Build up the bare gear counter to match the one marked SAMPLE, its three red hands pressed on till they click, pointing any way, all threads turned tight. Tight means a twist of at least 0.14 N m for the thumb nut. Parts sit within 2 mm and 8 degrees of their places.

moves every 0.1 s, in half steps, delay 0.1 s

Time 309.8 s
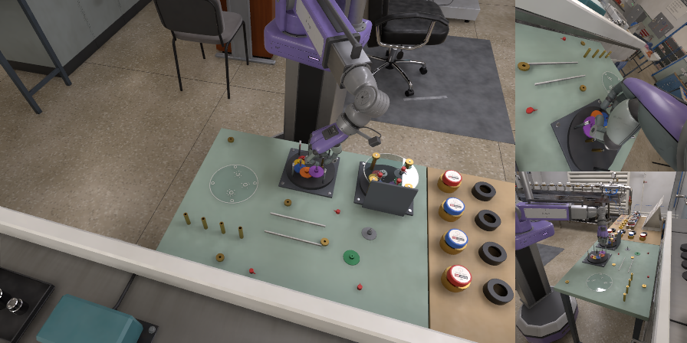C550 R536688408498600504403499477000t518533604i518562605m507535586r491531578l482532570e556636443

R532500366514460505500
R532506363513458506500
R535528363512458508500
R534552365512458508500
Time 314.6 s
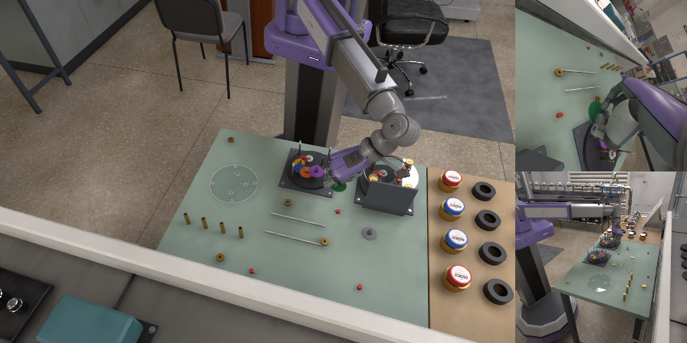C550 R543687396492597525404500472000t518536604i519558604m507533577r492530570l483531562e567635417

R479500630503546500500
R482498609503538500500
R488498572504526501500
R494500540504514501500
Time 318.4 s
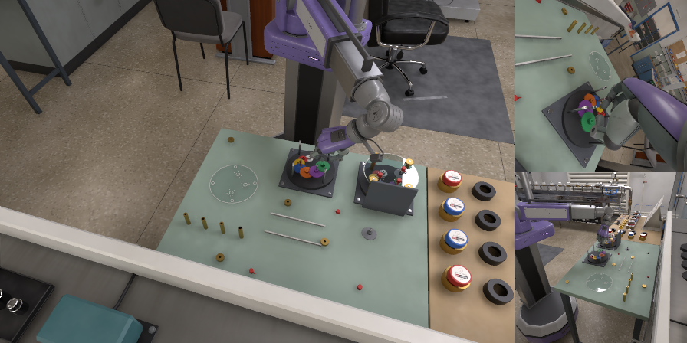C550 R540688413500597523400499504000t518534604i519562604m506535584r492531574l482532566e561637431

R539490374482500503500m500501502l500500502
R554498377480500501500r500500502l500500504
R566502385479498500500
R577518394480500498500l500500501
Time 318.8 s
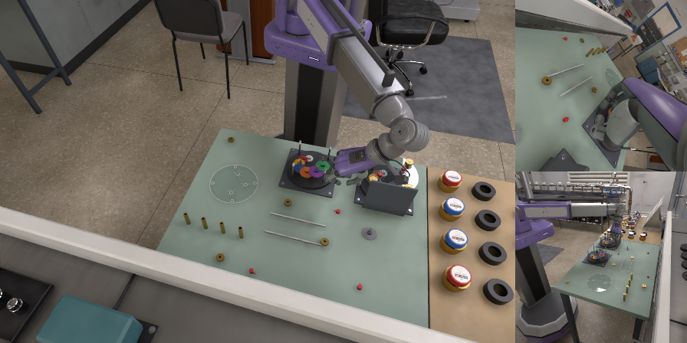C550 R549686388499599513400498504000t518534604i519562605m506536586r492531577l482532570e569634411

R585542407480500498500l500500501
R573570429486500498500
R551586457490498499500
R526578480
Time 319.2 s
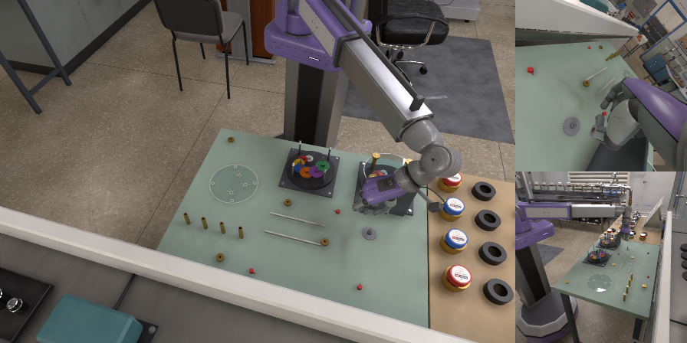C550 R564696370499600502400499504000t518534604i519562605m506536587r492531578l482532571e583641397

R510556495496500499500
R502528501
R499510504
hold
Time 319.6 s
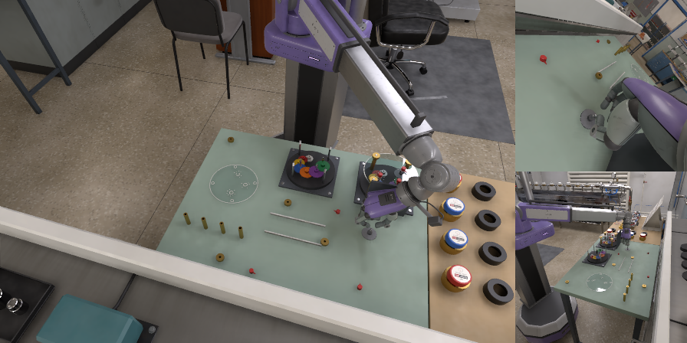C550 R566706369499600500400499504000t518534604i519562605m506536587r492531578l481532571e586651395

hold
hold
R500504500
R500512500
R500520500
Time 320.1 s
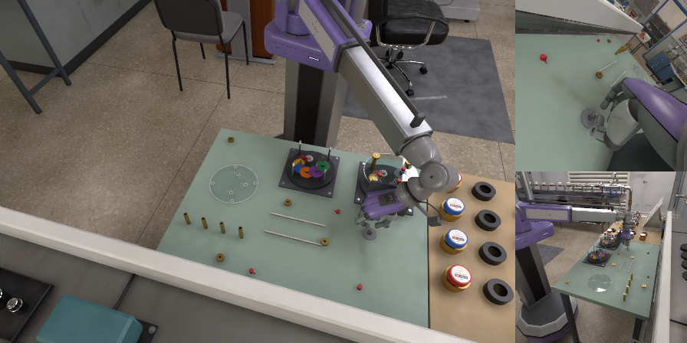C550 R567707369500600500400500504000t518534604i519562605m506536587r492531578l481532571e586652395

R499522502
R499520502
R499516502
hold
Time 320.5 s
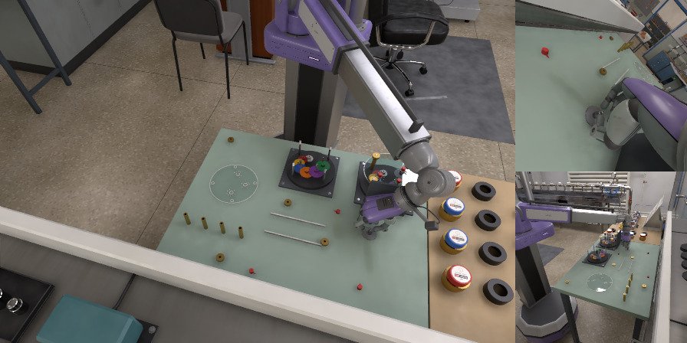C550 R566711369500600500400500504000t518534604i519562605m506536587r492531578l481532571e586656395

R500502503
hold
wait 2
Rt500503500i500496499
Rt500505500i500495499
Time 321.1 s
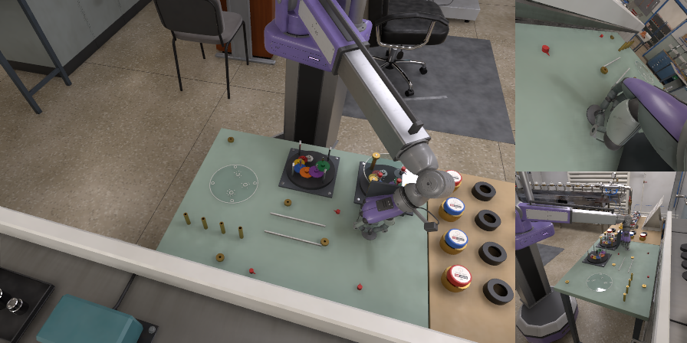C550 R567712369500600500400500504000t518534604i519562605m506536587r492531578l481532571e586657395

hold
Ri501495499
Rt500502500i501495498
Rt500499499i500498499r500500499l501500500
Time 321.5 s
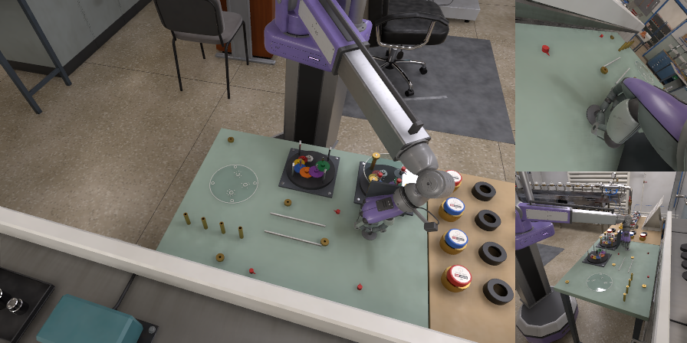C550 R567712369500600500400500504000t518538604i519557604m506536587r492531578l481532571e586657395

Rt500501498i500498498m500499496r500499496l501500497
Rm500498496l502499496
Rt501504498i501497498m500498496r500499496
R499496502t500503499m500498496r500499496l501499496
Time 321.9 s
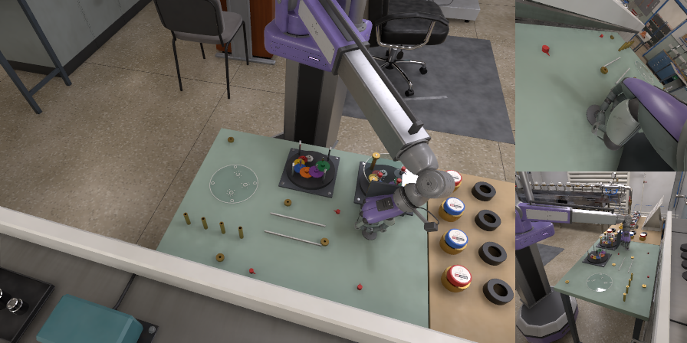C550 R567712369500600500400500504000t518538603i519555603m506535584r492531576l482532568e586657395

R499494502m500498496r500499496
R499490502m500499496r500499496l501500497
R499482502m500499496r500499496l501500497
R499470502
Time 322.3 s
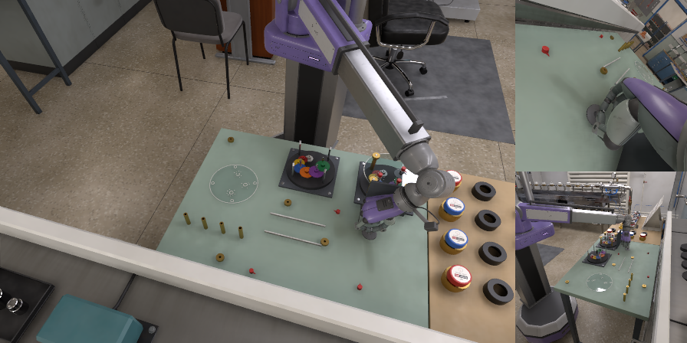C550 R567712369500600500400500504000t518538604i520555603m506533579r492529572l483531564e586657395

R499444502
R499414504m500500498r500500498
R492392522
R478384550
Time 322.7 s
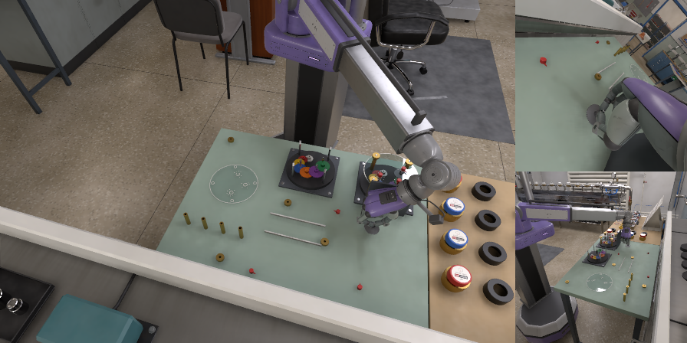C550 R566702369500600500400500504000t517538604i520555603m507533576r492529569l483531561e586648395

R463382582
R451382611
R443402631
R440438639
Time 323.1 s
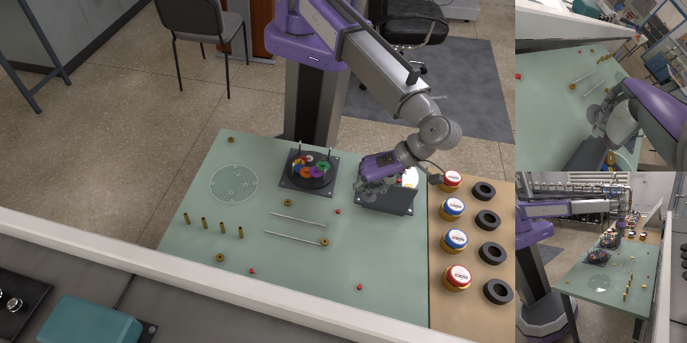C550 R560678383500600499400500504000t517538604i520555603m507533575r492529569l483531561e580627410

R440494639
R438552637
R442592630
R448604617
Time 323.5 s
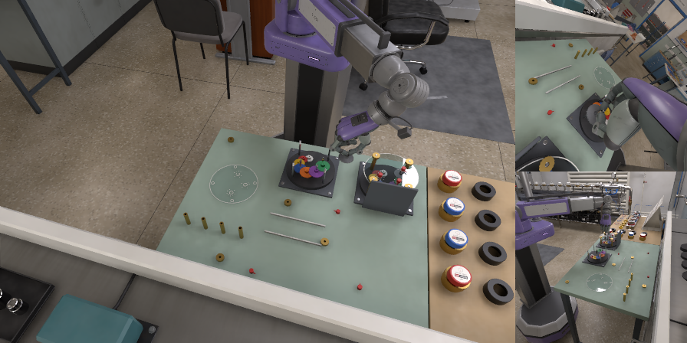C550 R549675410500600499400500504000t517538604i520555603m507533575r492529569l483531561e569625437

R460590588
R475560553
R487532523
R496512507t501503498i500497499r499501498
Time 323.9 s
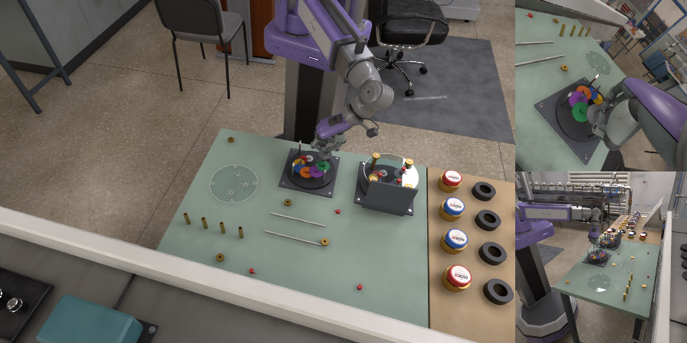C550 R541693427500600499400500504000t517538604i520555603m507533575r492529569l483531561e561639454

R499502502
hold
hold
R497500503
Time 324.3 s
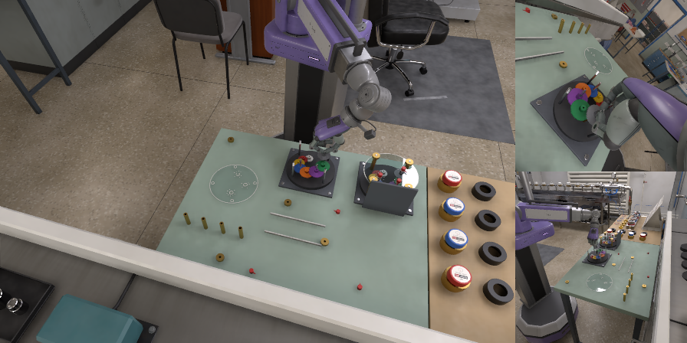C550 R540695428500600500400500504000t518538603i519555604m507533575r492530568l483531561e561641455

R499502504
R499506504
R500508503
R499510502
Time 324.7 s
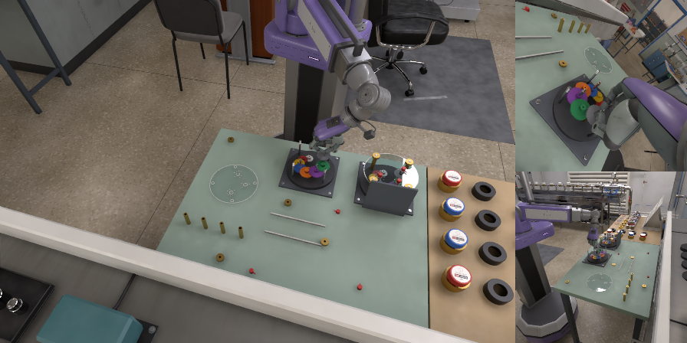C550 R540695429500600500400500504000t518538603i519555604m507533575r492530568l483531561e561641455

R499510502
R499510502
R499508502
R499506502
